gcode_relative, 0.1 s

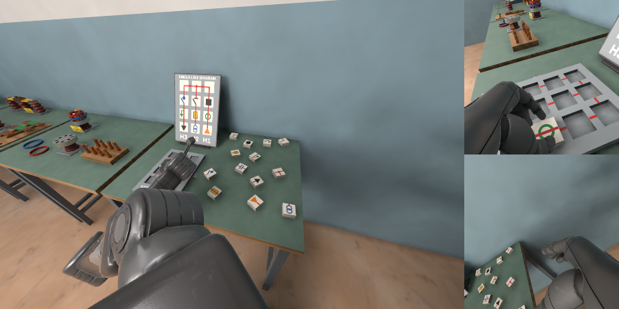R 459 -62 373, -22 87 -45, 97 14 -20, 96, tips 15 -12 123, 21 106 124, 4 106 125, -13 107 122, -28 104 102. L 106 614 53, 31 36 -88, 64 -76 -8, 15, tips 15 -25 124, 16 -67 125, 6 -44 72, -10 -41 64, -21 -40 58. Base. Head 57 39. Camera 55 73 546, 40 65 -64, 84 -54 -3

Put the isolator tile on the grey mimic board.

T2 G91 G1 X0.6 Y4.8 Z11.8 A0.0 B0.0 C0.0 S32.1
T2 M100 (thumb) -0.7 5.5 -0.4
T2 M100 (index) -1.0 -5.7 0.0
